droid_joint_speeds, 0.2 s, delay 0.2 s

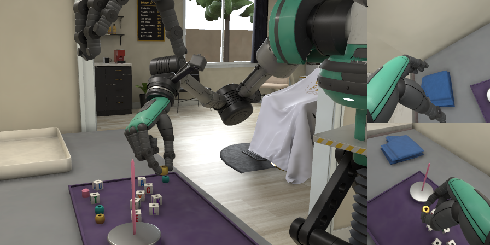R joints 4 45 0 126 61 -73 23, 421 -194 116, -10 38 -92, 97 24 -1, 4, tips 15 32 124, 16 59 125, 6 44 69, -10 40 60, -21 40 55. L joints 83 7 -49 85 36 -107 50, 554 -13 335, 0 0 -100, -100 0 0, 96, tips 15 12 123, 21 -106 124, 4 -106 125, -13 -107 122, -28 -104 102. Torso joints 306. Camera 742 387 337, -52 -83 -20, -84 53 0

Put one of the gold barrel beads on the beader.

[0.77, -0.29, -0.55, -0.05, -0.76, -0.51, 0.94, 1.00, 0.001, 0.005, 0.002, 0.000, 0.000, 0.000, 0.000, 0.001, -0.009, 0.000, 0.004, -0.008, -0.002, 0.004, -0.005, 0.00, 0.00, 0.00, 0.00, 0.00, 0.00, 0.00, 0.00, 0.000, 0.000, 0.000, 0.000, 0.000, 0.000, 0.000, 0.000, 0.000, 0.000, 0.000, 0.000, 0.000, 0.000, 0.000, 0.000]
